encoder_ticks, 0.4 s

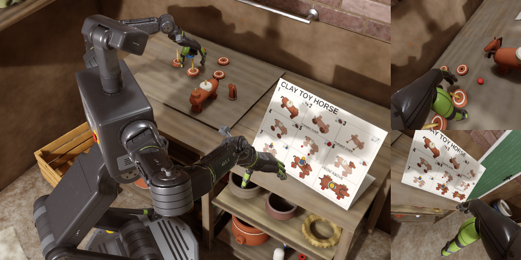R joints 19 118 -24 138 77 -42 52, 354 -347 197, 0 0 -100, 100 0 0, 96, tips 15 -12 123, 21 106 124, 4 106 125, -13 107 122, -28 104 102. L joints 28 78 -31 98 81 -56 12, 465 427 87, -9 -14 -99, -99 8 8, 76, tips 15 -2 125, 23 -92 126, 7 -92 125, -10 -40 66, -21 -39 60. Torso joints 351. Base. Camera -204 -1163 1359, 28 66 -70, 91 -41 -3
2269,3392,1779,3617,2921,1572,2643,96,15,-12,123,21,106,124,4,106,125,-13,107,122,-28,104,102,2368,2939,1700,3166,2970,1411,2187,76,15,-2,125,23,-92,126,7,-92,125,-10,-40,66,-21,-39,60,351,0,0,2048

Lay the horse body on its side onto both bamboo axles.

2269,3392,1779,3617,2921,1572,2643,96,15,-12,123,21,106,124,4,106,125,-13,107,122,-28,104,102,2396,2923,1706,3163,2996,1324,2368,76,15,-1,124,23,-93,125,6,-93,125,-10,-40,66,-21,-39,59,351,0,0,2048
